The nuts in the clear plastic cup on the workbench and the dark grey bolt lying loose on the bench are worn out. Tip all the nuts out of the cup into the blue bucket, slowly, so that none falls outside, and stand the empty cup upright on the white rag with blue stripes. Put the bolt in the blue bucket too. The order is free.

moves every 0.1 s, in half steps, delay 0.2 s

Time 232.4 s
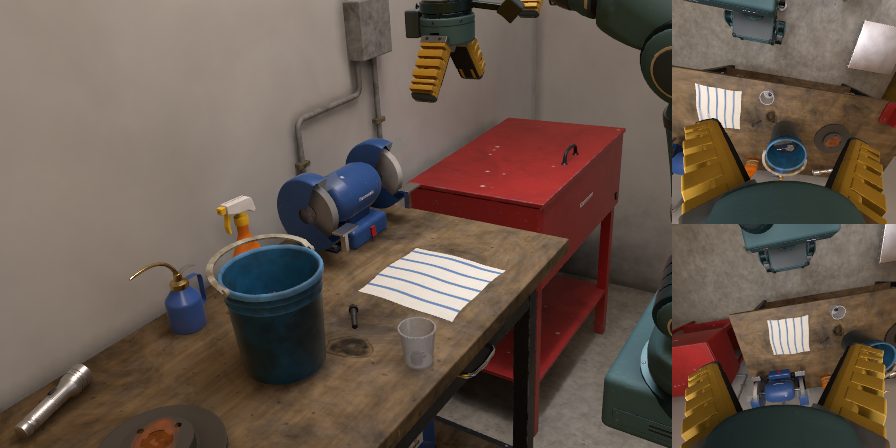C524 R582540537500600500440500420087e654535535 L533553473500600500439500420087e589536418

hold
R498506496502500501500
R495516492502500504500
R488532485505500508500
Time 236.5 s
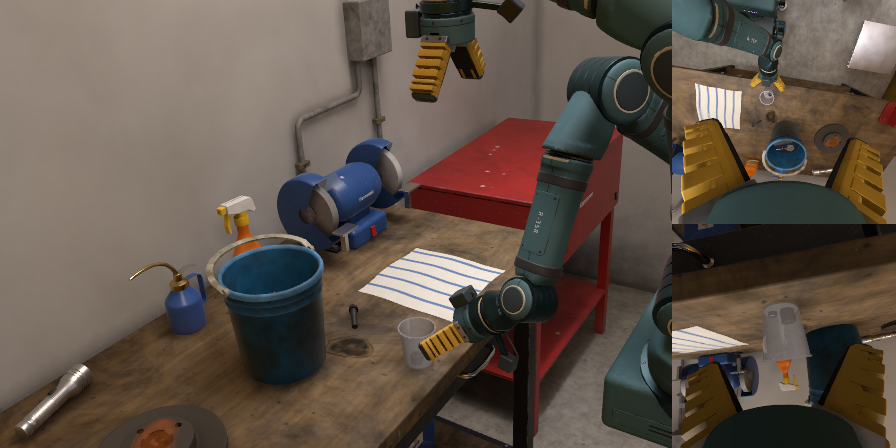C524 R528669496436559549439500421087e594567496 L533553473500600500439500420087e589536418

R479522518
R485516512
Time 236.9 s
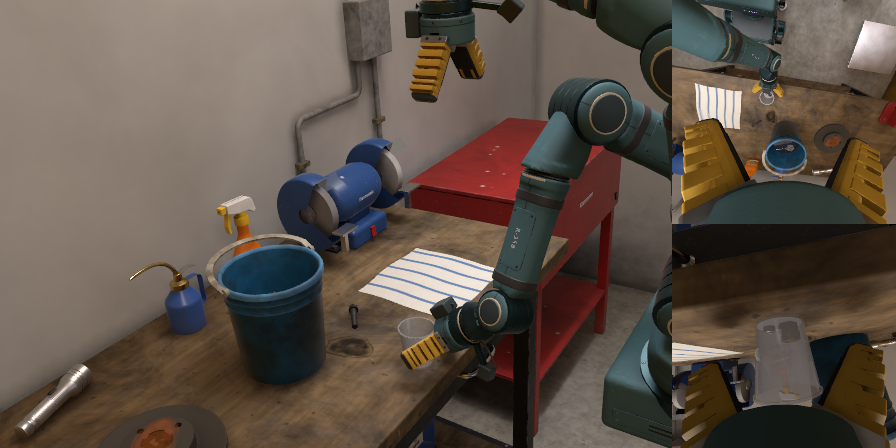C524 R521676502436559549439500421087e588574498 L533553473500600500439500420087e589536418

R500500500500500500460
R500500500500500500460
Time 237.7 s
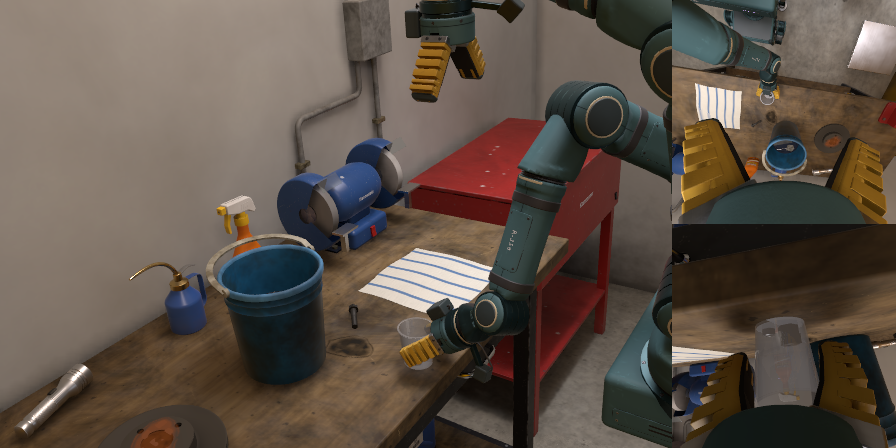C524 R520677502436559549439500421061e588574498 L533553473500600500439500420087e589536418

hold
hold
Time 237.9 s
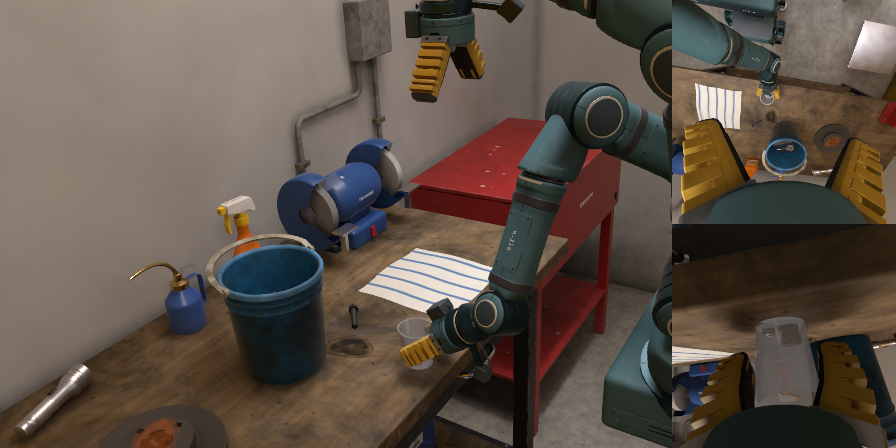C524 R520677502436559549439500421060e588575498 L533553473500600500439500420087e589536418

R500488500
R500474500500498500500
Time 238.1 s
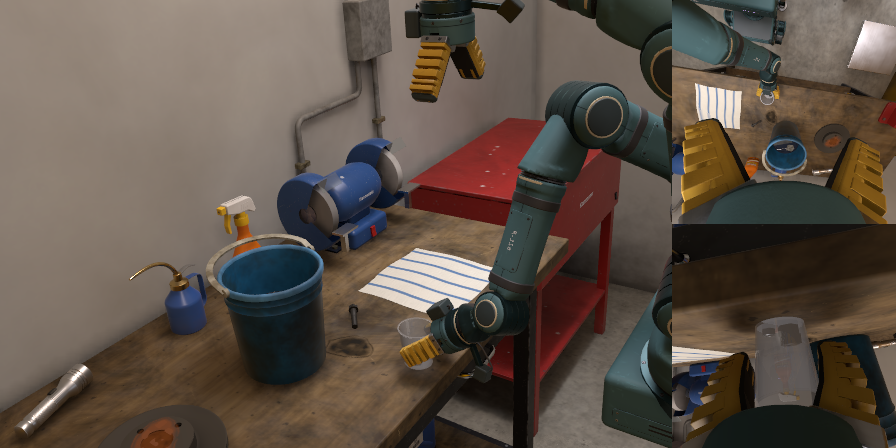C524 R520677502436559549439500421060e588575498 L533553473500600500439500420087e589536418

R494456501502496501500e521468501
R490436505503494499500e528460504
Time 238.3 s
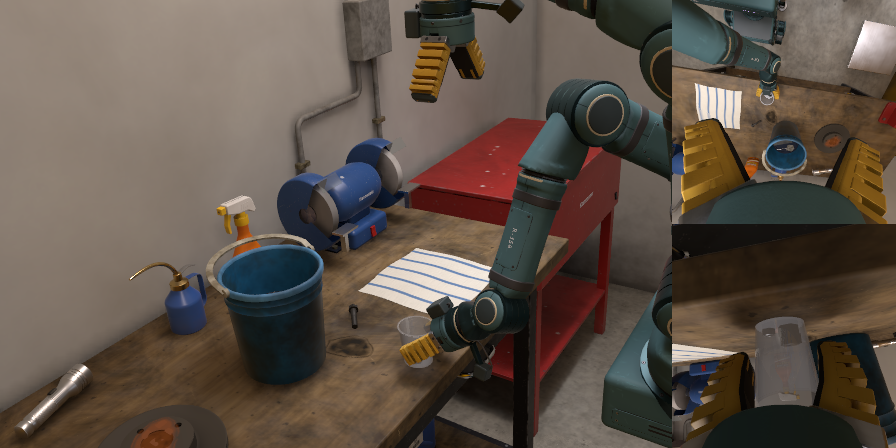C524 R520675502436559549439500420060e588574498 L533553473500600500439500420087e589536418

R480420509507490497500
R472410513511486498500
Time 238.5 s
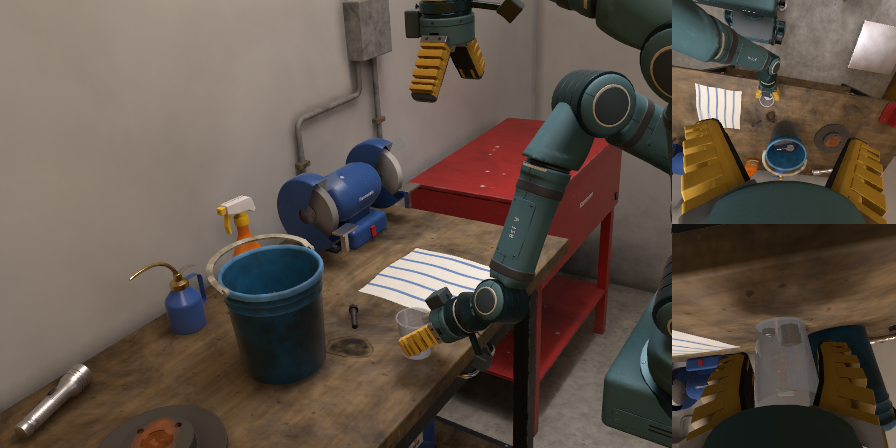C524 R519671502435558548441500420060e590571499 L533553473500600500439500420087e589536418

R469404515511482498500
R466402516510482499500
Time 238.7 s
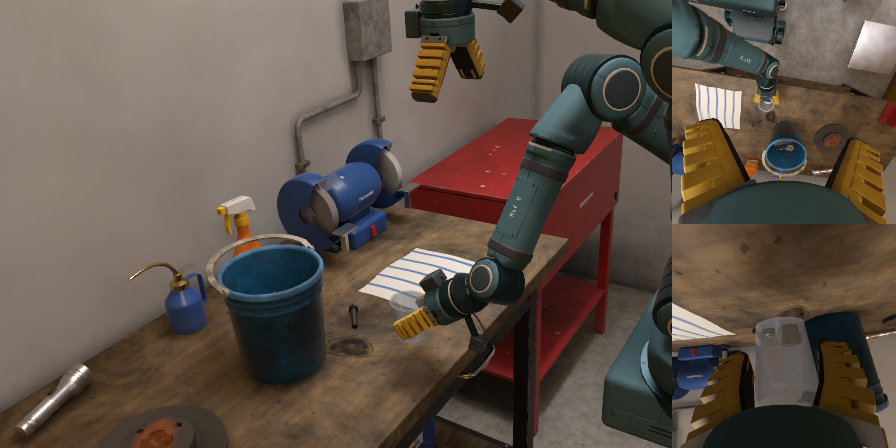C524 R517660503433558547445504417060e594565500 L533553473500600500439500420087e589536418

R463402517510482499500
R458404518513480499500
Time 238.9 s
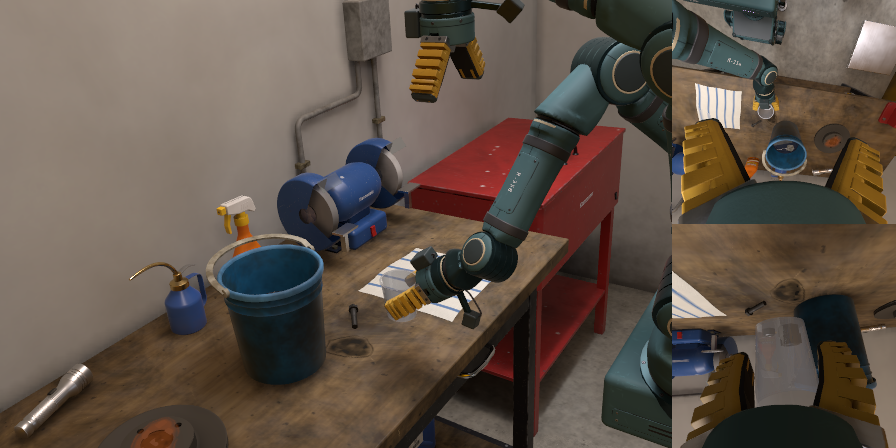C524 R513649505430556545451508413060e599560503 L533553473500600500439500420087e589536418

R448414519514480497500
R436424518513480499500
